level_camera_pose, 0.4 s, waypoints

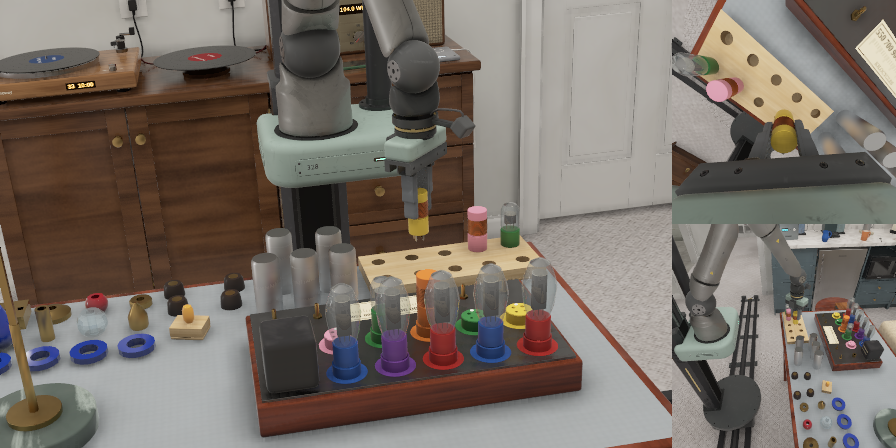R 92 553 1339, 0 100 0, -58 0 -82, 30. Base. Camera 675, -3 39 92, 100 7 0
R523638585500600500442500418030 B500500500

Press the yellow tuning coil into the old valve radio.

R538629553500600500442500419001
